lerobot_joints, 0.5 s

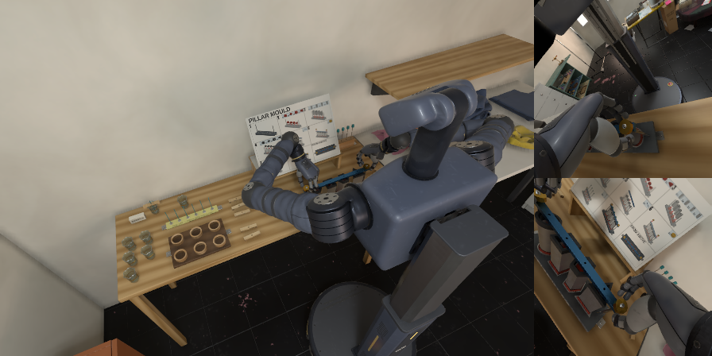R joints 59 67 -85 126 37 -52 52, 450 -213 152, 0 0 -100, 93 37 0, 33, tips 15 23 124, 24 70 125, 6 71 125, -10 40 64, -22 40 58. L joints 61 24 -70 80 99 -102 -103, 450 90 154, 0 0 -100, 93 37 0, 31, tips 16 -24 124, 24 -70 125, 7 -70 125, -10 -40 66, -22 -39 59. Torso joints 792. Base. Camera -285 487 1097, 66 -20 -72, -37 -93 -8
{"right_j1.pos": 59.3, "right_j2.pos": 67.0, "right_j3.pos": -85.5, "right_j4.pos": 126.2, "right_j5.pos": 37.1, "right_j6.pos": -52.0, "right_j7.pos": 52.3, "right_grip.pos": 34, "right_thumb_x.pos": 14.7, "right_thumb_y.pos": 22.9, "right_thumb_z.pos": 124.4, "right_index_x.pos": 23.6, "right_index_y.pos": 70.5, "right_index_z.pos": 125.2, "right_middle_x.pos": 6.3, "right_middle_y.pos": 71.0, "right_middle_z.pos": 125.1, "right_ring_x.pos": -9.9, "right_ring_y.pos": 40.3, "right_ring_z.pos": 64.3, "right_little_x.pos": -21.8, "right_little_y.pos": 39.6, "right_little_z.pos": 58.1, "left_j1.pos": 60.5, "left_j2.pos": 24.3, "left_j3.pos": -69.6, "left_j4.pos": 80.3, "left_j5.pos": 98.5, "left_j6.pos": -102.3, "left_j7.pos": -103.2, "left_grip.pos": 32, "left_thumb_x.pos": 15.8, "left_thumb_y.pos": -23.9, "left_thumb_z.pos": 123.8, "left_index_x.pos": 23.6, "left_index_y.pos": -69.7, "left_index_z.pos": 125.2, "left_middle_x.pos": 6.5, "left_middle_y.pos": -70.1, "left_middle_z.pos": 124.8, "left_ring_x.pos": -10.1, "left_ring_y.pos": -40.0, "left_ring_z.pos": 65.7, "left_little_x.pos": -21.7, "left_little_y.pos": -39.2, "left_little_z.pos": 59.2, "t1.pos": 792.2, "forward.pos": 0.0, "left.pos": 0.0, "turn_left.pos": 0.0}

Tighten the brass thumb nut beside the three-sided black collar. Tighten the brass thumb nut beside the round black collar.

{"right_j1.pos": 59.1, "right_j2.pos": 67.1, "right_j3.pos": -85.3, "right_j4.pos": 126.5, "right_j5.pos": 36.6, "right_j6.pos": -52.2, "right_j7.pos": 52.9, "right_grip.pos": 25, "right_thumb_x.pos": 14.8, "right_thumb_y.pos": 28.1, "right_thumb_z.pos": 124.4, "right_index_x.pos": 23.6, "right_index_y.pos": 66.3, "right_index_z.pos": 125.2, "right_middle_x.pos": 6.3, "right_middle_y.pos": 66.0, "right_middle_z.pos": 125.1, "right_ring_x.pos": -9.9, "right_ring_y.pos": 40.3, "right_ring_z.pos": 66.1, "right_little_x.pos": -21.3, "right_little_y.pos": 38.6, "right_little_z.pos": 59.7, "left_j1.pos": 60.5, "left_j2.pos": 24.3, "left_j3.pos": -69.6, "left_j4.pos": 80.4, "left_j5.pos": 98.5, "left_j6.pos": -102.3, "left_j7.pos": -103.1, "left_grip.pos": 32, "left_thumb_x.pos": 15.7, "left_thumb_y.pos": -24.0, "left_thumb_z.pos": 123.8, "left_index_x.pos": 23.6, "left_index_y.pos": -69.5, "left_index_z.pos": 125.1, "left_middle_x.pos": 6.5, "left_middle_y.pos": -70.1, "left_middle_z.pos": 124.7, "left_ring_x.pos": -10.1, "left_ring_y.pos": -40.2, "left_ring_z.pos": 65.2, "left_little_x.pos": -21.5, "left_little_y.pos": -39.2, "left_little_z.pos": 59.3, "t1.pos": 792.2, "forward.pos": 0.0, "left.pos": 0.0, "turn_left.pos": 0.0}
